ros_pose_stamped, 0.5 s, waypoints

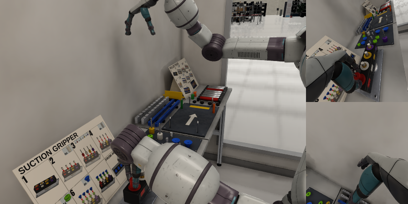R 836 -53 583, 0 0 -100, 100 0 0, 119, tips 21 -14 152, 30 130 154, 6 130 155. L 626 455 112, 0 0 -100, -66 76 0, 22, tips 22 -37 153, 33 -80 154, 8 -79 154. Base. Camera 261 1032 670, 40 -84 -36, -91 -42 -4
right_pose: {position: {x: 0.8357, y: -0.0532, z: 0.5826}, orientation: {x: 0.707, y: 0.707, z: 0.000, w: 0.003}}
right_gripper: {position: 0.1190}
right_thumb: {thumb_x: 0.0213, thumb_y: -0.0136, thumb_z: 0.1519}
right_index: {index_x: 0.0299, index_y: 0.1296, index_z: 0.1536}
right_middle: {middle_x: 0.0057, middle_y: 0.1302, middle_z: 0.1545}
left_pose: {position: {x: 0.6259, y: 0.4554, z: 0.1118}, orientation: {x: -0.350, y: 0.937, z: 0.001, w: 0.002}}
left_gripper: {position: 0.0219}
left_thumb: {thumb_x: 0.0219, thumb_y: -0.0372, thumb_z: 0.1527}
left_index: {index_x: 0.0334, index_y: -0.0803, index_z: 0.1543}
left_middle: {middle_x: 0.0083, middle_y: -0.0787, middle_z: 0.1540}
base: {forward: 0.0000, left: 0.0000, turn_left: 0.000}

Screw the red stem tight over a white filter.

right_pose: {position: {x: 0.8358, y: -0.0536, z: 0.5831}, orientation: {x: 0.707, y: 0.707, z: 0.000, w: 0.000}}
left_pose: {position: {x: 0.6259, y: 0.4554, z: 0.1127}, orientation: {x: -0.306, y: 0.952, z: -0.001, w: -0.002}}
left_gripper: {position: 0.0255}
left_thumb: {thumb_x: 0.0226, thumb_y: -0.0350, thumb_z: 0.1522}
left_index: {index_x: 0.0342, index_y: -0.0825, index_z: 0.1537}
left_middle: {middle_x: 0.0084, middle_y: -0.0800, middle_z: 0.1542}
base: {forward: -0.0002, left: 0.0000, turn_left: 0.000}
